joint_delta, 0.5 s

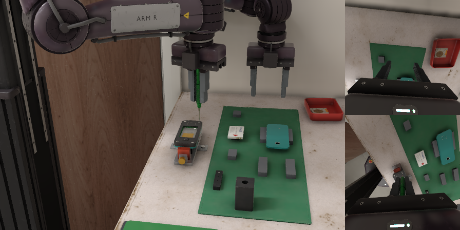R joints 7 -6 -39 81 -70 -90 -141, 317 72 105, 0 0 -100, 94 -33 0, 13. L joints 10 8 -1 74 -53 -80 -37, 470 216 65, 0 0 -100, 100 1 0, 62. Torso joints 889. Base. Camera 465 -847 496, -20 88 -42, 98 21 -4

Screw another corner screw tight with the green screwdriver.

R514505487486489520424487 L500500499500501501500500 B500500500
